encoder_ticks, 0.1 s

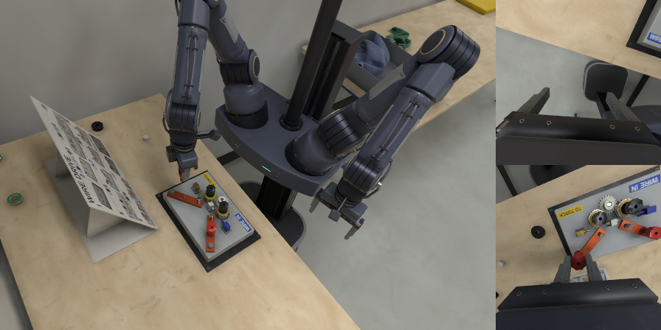R joints -23 35 -2 108 -24 48 -116, 419 -82 986, 0 0 -100, 43 90 0, 27. L joints -10 -5 -35 138 -32 42 -2, 241 330 994, 0 0 -100, 0 -100 0, 110. Torso joints 584. Base. Camera 834 376 1791, -55 -33 -77, -65 75 15
1788,2446,2022,3272,1775,2589,731,27,1934,1991,1645,3615,1680,2526,2025,110,584,0,0,2048

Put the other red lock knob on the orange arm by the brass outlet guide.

1804,2495,2056,3231,1753,2587,631,15,1934,1990,1645,3615,1680,2527,2025,110,584,0,0,2048
